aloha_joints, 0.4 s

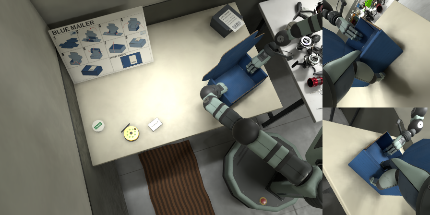R joints 116 29 0 100 -26 -17 -91, 455 -217 44, 0 1 -100, 31 95 1, 17, tips 14 33 101, 17 63 105, 4 63 105, -11 64 102. L joints 94 -1 21 57 -20 -41 -87, 525 -5 16, 2 0 -100, 24 97 1, 20, tips 13 -23 104, 18 -55 105, 3 -55 105, -10 -56 102. Torso joints 758. Base. Camera 478 509 1291, 18 -22 -96, -80 -60 -1
[1.640, -0.025, 0.366, 1.002, -0.357, -0.711, -1.526, 0.24, 0.013, -0.023, 0.104, 0.018, -0.055, 0.105, 0.003, -0.055, 0.105, -0.010, -0.056, 0.102, 2.026, 0.500, 0.004, 1.748, -0.452, -0.298, -1.580, 0.21, 0.014, 0.033, 0.101, 0.017, 0.063, 0.105, 0.004, 0.063, 0.105, -0.011, 0.064, 0.102, 0.758, 0.000, 0.000, 0.000]

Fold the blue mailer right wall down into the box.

[1.590, -0.025, 0.366, 0.951, -0.351, -0.736, -1.530, 0.25, 0.013, -0.022, 0.104, 0.018, -0.055, 0.105, 0.003, -0.055, 0.105, -0.010, -0.056, 0.102, 2.018, 0.499, 0.003, 1.735, -0.444, -0.302, -1.573, 0.03, 0.017, 0.057, 0.088, 0.017, 0.042, 0.099, 0.004, 0.051, 0.102, -0.010, 0.058, 0.101, 0.757, 0.000, 0.000, 0.000]
